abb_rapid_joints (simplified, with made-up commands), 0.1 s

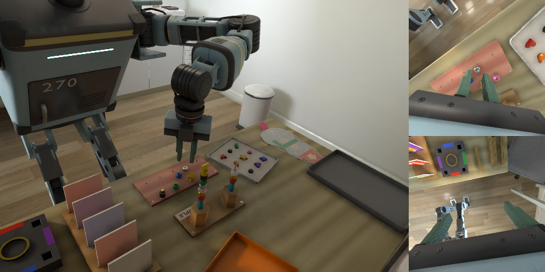R joints 37 117 23 124 128 -95 40, 341 -363 273, 0 0 -100, 0 -100 0, 110. L joints 132 32 -103 108 -85 80 26, 480 117 53, 0 0 -100, 75 66 0, 23. Torso joints 319. Base. Camera 921 -275 507, -58 60 -55, 67 74 9
T_ROB_R: MoveAbsJ [37.2,117.4,22.8,124.0,127.8,-94.9,40.3], v10, fine, tool0;
T_ROB_R: g_MoveTo 110.0;
T_ROB_L: MoveAbsJ [132.2,31.9,-103.1,108.4,-84.9,79.6,26.2], v10, fine, tool0;
T_ROB_L: g_MoveTo 22.7;
Set_torso [318.7];
Set_base [0.0,0.0,0.0];

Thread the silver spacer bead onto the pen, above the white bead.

T_ROB_L: MoveAbsJ [131.5,31.8,-103.5,108.3,-85.6,79.1,26.2], v30, fine, tool0;
